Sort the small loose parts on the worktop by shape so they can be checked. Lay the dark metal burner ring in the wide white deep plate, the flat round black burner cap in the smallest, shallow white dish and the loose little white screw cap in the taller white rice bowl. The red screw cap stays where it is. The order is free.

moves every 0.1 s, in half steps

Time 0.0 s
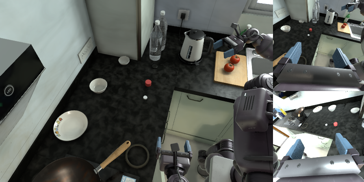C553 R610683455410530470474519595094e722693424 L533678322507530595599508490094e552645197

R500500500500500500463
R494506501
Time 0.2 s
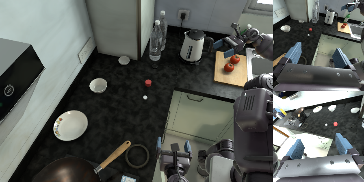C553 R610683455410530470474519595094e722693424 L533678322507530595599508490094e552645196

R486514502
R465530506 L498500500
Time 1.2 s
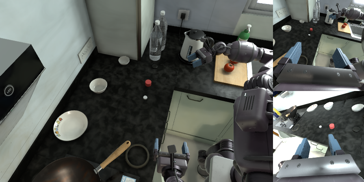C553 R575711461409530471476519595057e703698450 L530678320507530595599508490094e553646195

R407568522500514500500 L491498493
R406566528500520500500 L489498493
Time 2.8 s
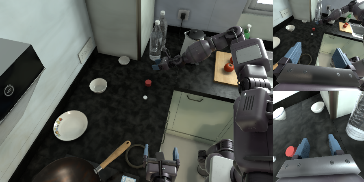C553 R526747495416545529537510592057e639679480 L520676314507530595599508490094e554653192

R497520546497518470500 L491500495
R502514538495518469500 L492500497
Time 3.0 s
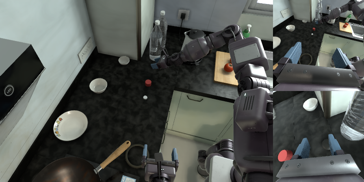C553 R526749500423554534544507589057e634677480 L519677314507530595599508490094e554653192

R505512527493516469500 L494500495
R504506517493512469500 L494498495
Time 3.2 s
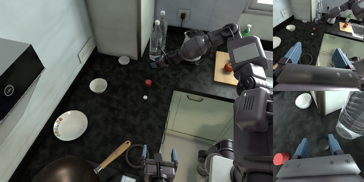C553 R527750502431562537549504587057e631674480 L519676313507530595599508490094e554653192

R503506506491510471500
R504504500493506475500 L496500500
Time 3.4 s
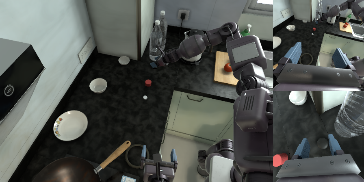C553 R527750503439570537552501585057e629673480 L518676313508530595599508490094e554653192

R504504496494504483500 L498500500
R502502498495502489500
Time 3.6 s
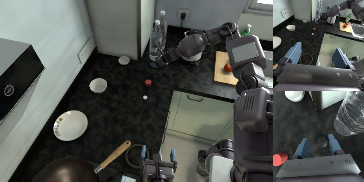C553 R527751503443573536553500585057e628672480 L518676313507530595599508490094e554653192

hold
hold
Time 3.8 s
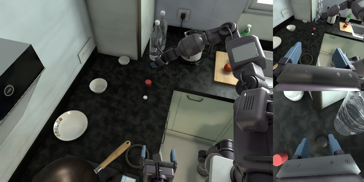C553 R527751503444575535553500585057e627672480 L518676313507530595599508490094e554653192

hold
hold
R499508508
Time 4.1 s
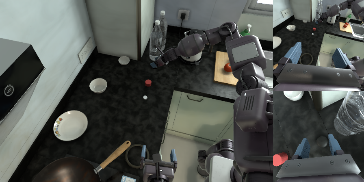C553 R527751503444575535553500585057e627672480 L518676313507530595599508490094e554653192

R496518516
R496530518
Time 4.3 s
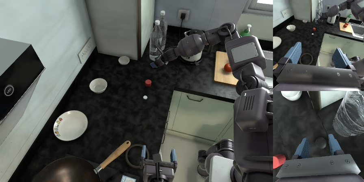C553 R527753505444575536553500585057e627673480 L518676313507530595599508490094e554653192

R497534510
R500532504
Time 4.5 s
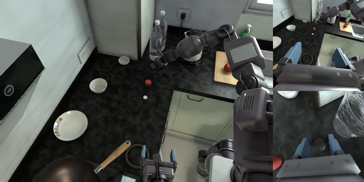C553 R527757506444575535553500585057e626676480 L518676313507530595599508490094e554653192

R500524502
R498514500
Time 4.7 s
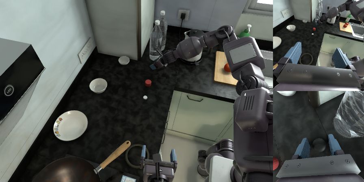C553 R527759506444575535553500585057e625677480 L518676313507530595599508490094e554653192

R500506500
R500500500
R502500500500500500460
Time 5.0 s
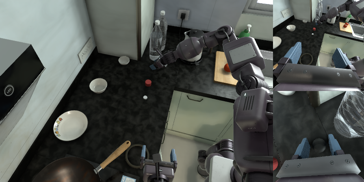C553 R527759506444575536553500585057e625678480 L518676313507530595599508490094e554653192

R500500500500500500460
R500500500500500500460
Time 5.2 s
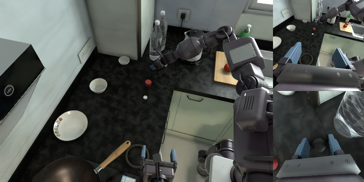C553 R527759506444575536553500585057e625678480 L518676313507530595599508490094e554653192

hold
R500500500500500500460
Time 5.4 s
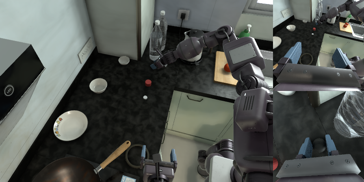C553 R527759506444575536553500585041e625678480 L518676313507530595599508490094e554653192

R500500500500500500460
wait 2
R498484500
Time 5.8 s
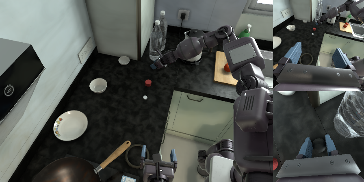C553 R527759506444575536553500585040e625678480 L518676313507530595599508490094e554653192

R496464498
R485434492502502500500
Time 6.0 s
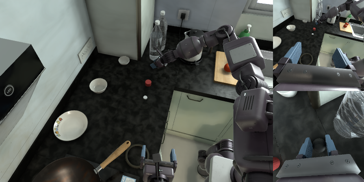C553 R526756506444575536553500585040e625676480 L518676313507530595599508490094e554653192

R474416485502504500500
R452408480500506500500
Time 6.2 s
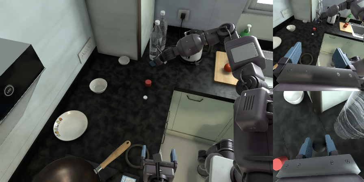C553 R524748504444574537554500584040e626673480 L518676313507530595599508490094e554653192

R434412480500506500500
R413420484500508502500
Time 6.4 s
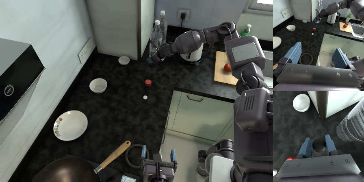C553 R518739502445574538556500583040e623672480 L518676313507530595599508490094e554653192

R405430489500508500500
R396442496500508500500
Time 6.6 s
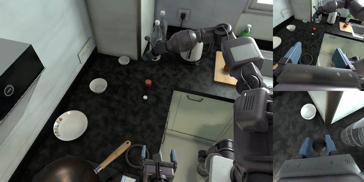C553 R509732501446574539559500581040e617674480 L518676313507530595599508490094e554653192

R393452502502508500500
R390464514502510502500
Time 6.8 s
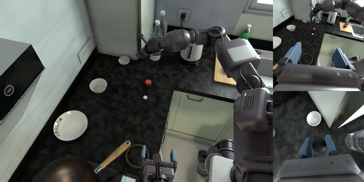C553 R498727501447574541561500579040e607678478 L518676313507530595599508490094e554653192

R391472524502510502500
R397482537502508502500
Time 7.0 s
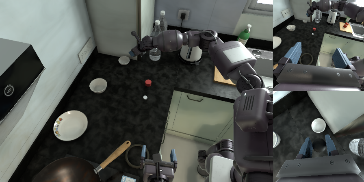C553 R487724503448574543563500577040e597682475 L518676313507530595599508490094e554653192

R410488546502506500500e395516452
R438494547e418508457
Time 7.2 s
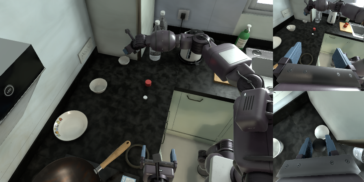C553 R477723508449574544565500576040e586684470 L518676313507530595599508490094e554653192

R465496540
R487500525
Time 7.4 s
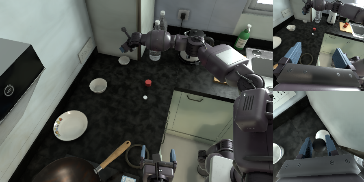C553 R473722512449574544565500576040e579684466 L518676313507530595599508490094e554653192

R499502512
hold
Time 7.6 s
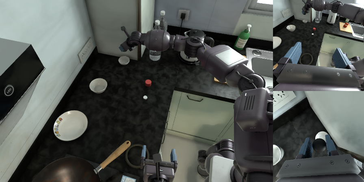C553 R473722513449574544565500576040e578684465 L518676313507530595599508490094e554653192

R502500502
hold
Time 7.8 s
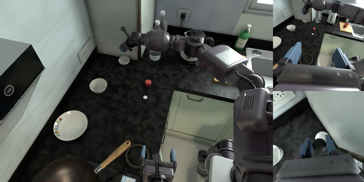C553 R473723513449574544565500576040e578685465 L518676313507530595599508490094e554653192

hold
R500504500 L498502500
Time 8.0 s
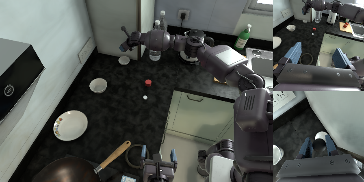C553 R473722513449574544565500576040e578684466 L518676313507530595599508490094e554653192

R500522500e498524504 L496516500498500498500e490530497
R500546500498500498500e498554514 L494534501498500496500e479580492
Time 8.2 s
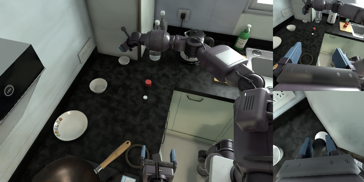C553 R473723513449574544565500576040e578686466 L518677313507531595599507490094e554653192

R498572500498500496500e500578522 L494554503e467626488
R496578502498500496500e503582527 L489566505e469638490
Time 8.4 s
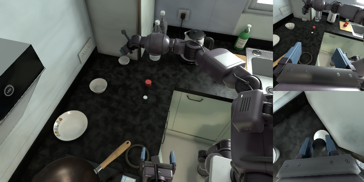C553 R473732513451575544565499576040e578694467 L517683313508531595599505490094e550665191

R498554502e507570527 L496554504500500500500e475624493
R504530500e509558527 L504540498e480608496
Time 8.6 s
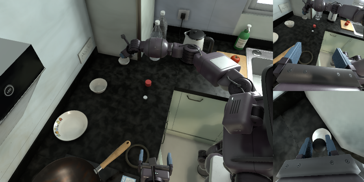C553 R472739513451576544566499575040e579702470 L517689314508531595599505490094e547678190

R502530500e507554525 L504538496e484602496
R498538500e505556523 L500540498e484602498
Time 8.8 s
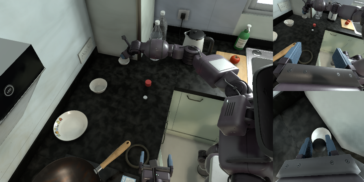C553 R473741513451575544566499576040e580707473 L517693313508531595599505490094e546688190

R498532500502500502500e505554523 L502536500e484602502
R500516500502500504500e508550521 L506528499502500502500e483598504
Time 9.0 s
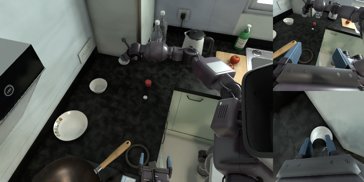C553 R473745513451575544565499576040e580713475 L517697313508531595599505490094e544699190

Re508544519 L508520499502500504500e481590506
R500494500500500504500 L504506498502500504500e485566506
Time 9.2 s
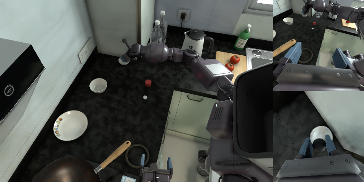C553 R473746513450574544566499575040e581717477 L518699313508531595599506490094e542708190

R498490500
L504494498
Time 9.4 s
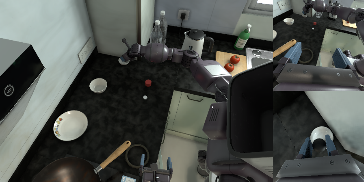C553 R472745513449574544566500575040e581718477 L518699313507530595599508490094e541712191

hold
R498516500500500498500
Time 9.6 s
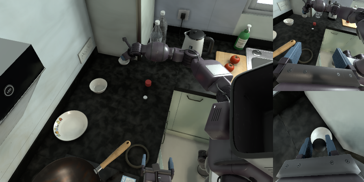C553 R473744513449574544566500575040e581717477 L519699313507530595599508490094e542712191

hold
R500498504
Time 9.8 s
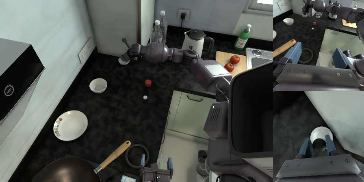C553 R473745513449574544566500575040e581718477 L518699313508530595599508490094e541712191

R492508513
R483524522
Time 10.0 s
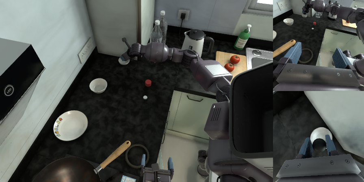C553 R472745514449574544566500575040e580718477 L518699313508530595599508490094e542712191

R481536526
R485542522
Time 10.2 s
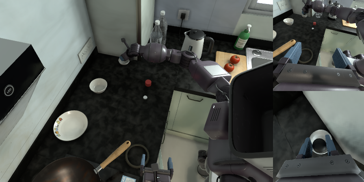C553 R470748517449574544566500575040e578720475 L518699313508530595599508490094e542712191

R492546513 L500500500
R498538504
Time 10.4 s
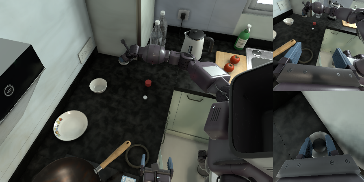C553 R469753519449574544566500575040e576722474 L518699313508530595599508490094e541712191

R500528500
R500518500
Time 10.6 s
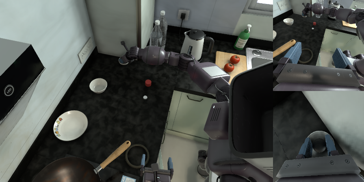C553 R469756519449574544566500575040e576723474 L518699313508530595599508490094e541712191

hold
hold
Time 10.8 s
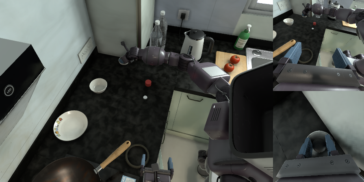C553 R469757519449574544566500575040e576723474 L518699313508530595599508490094e542712191

hold
R500506498500500500510
R500506498500500500504
hold
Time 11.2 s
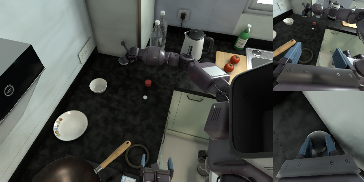C553 R469757519449573545566500575040e576723474 L518699313508530595599508490094e542712191

hold
hold
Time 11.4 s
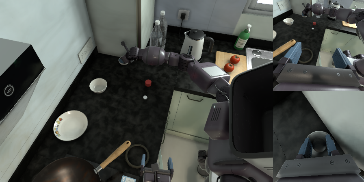C553 R469757519449573545566500575042e576723474 L518699313508530595599508490094e542712191

hold
hold
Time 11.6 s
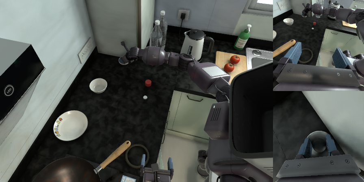C553 R469756519449573545566500575042e576723474 L518699313508530595599508490094e542712191

hold
hold
hold
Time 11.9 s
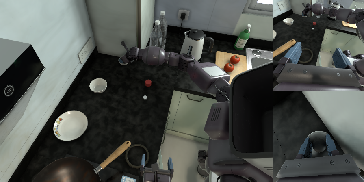C553 R469756519449573545566500575042e576723474 L518699313508530595599508490094e542712191

R500508498498500500493
hold
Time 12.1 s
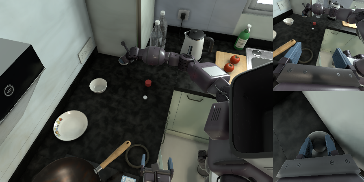C553 R469756519449573544566500575040e576723474 L518699313508530595599508490094e541712191

hold
hold
R500506498
R500504498
R500502498
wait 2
